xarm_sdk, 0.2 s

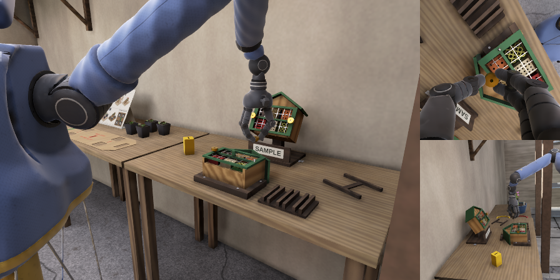R 393 -733 193, 1 0 -100, -28 96 0, 14, tips 0 -19 176, 15 18 178, -15 17 177. Base. Camera -648 -688 480, 95 12 -28, 13 -99 -1
arm.set_servo_cartesian([392.6, -732.8, 192.7, -180.0, 0.4, -163.8])
arm.set_gripper_position(81)
arm.move_thumb(0.0, -19.4, 176.0)
arm.move_index(15.2, 18.1, 178.1)
arm.move_middle(-15.2, 17.0, 177.4)
base.move(0.0, 0.0, 0.0)

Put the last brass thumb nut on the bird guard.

arm.set_servo_cartesian([364.9, -730.3, 193.0, -180.1, -0.1, -154.8])
arm.set_gripper_position(2)
arm.move_thumb(0.0, -7.6, 171.2)
arm.move_index(15.2, 6.5, 174.2)
arm.move_middle(-15.2, 8.6, 174.7)
